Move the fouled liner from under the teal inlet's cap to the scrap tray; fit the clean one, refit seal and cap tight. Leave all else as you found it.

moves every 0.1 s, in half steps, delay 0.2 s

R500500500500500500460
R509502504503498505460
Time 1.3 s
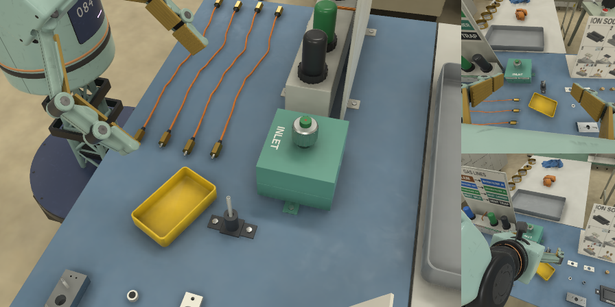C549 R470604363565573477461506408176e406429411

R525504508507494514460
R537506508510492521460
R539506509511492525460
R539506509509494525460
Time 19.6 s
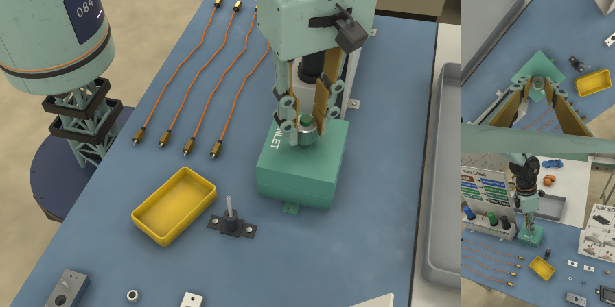C549 R516631375500600500409500459036e465451420

R500500502500494500500
R500500500
hold
hold
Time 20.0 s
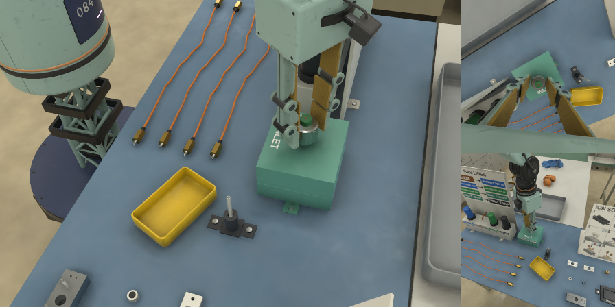C549 R516631375500600500419500441048e465450420

R500500500500518500500
R500500500500550500500
R500500500500572500500
R500500500500578500500
R500500500500578500500
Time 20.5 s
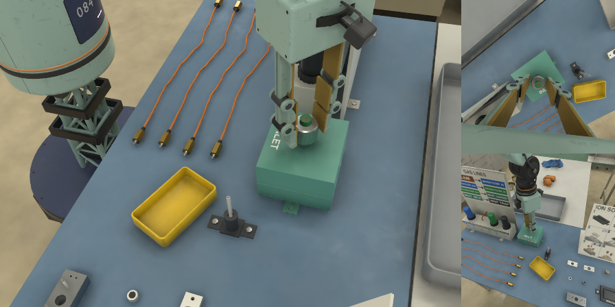C549 R516631375500600500410500456047e465451420

R500500500500578500500
R500500500500578500500
R500500500500578500500
R500500500500578500500
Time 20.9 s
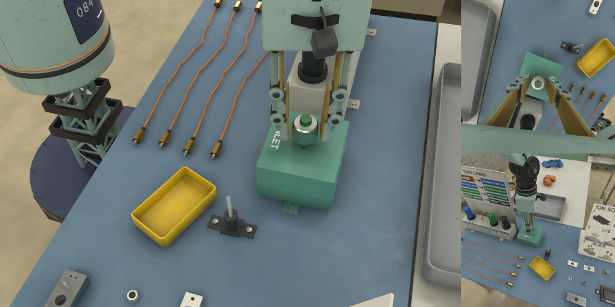C549 R516631375500600500401500516047e465450420

R500500500500578500500
R500500500500578500500
R500500500500578500500
R500500500500578502500
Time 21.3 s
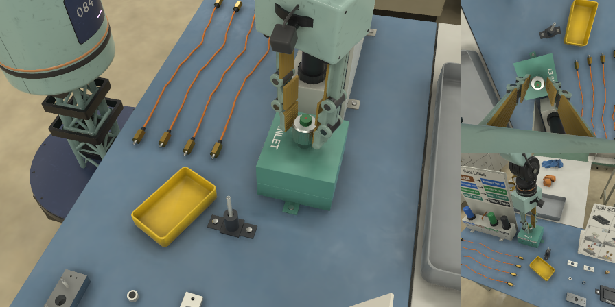C549 R516631375500600500428500570047e465450420

R500500500500558502500
R500502500500526500500
R500500500500506500500
R500500500
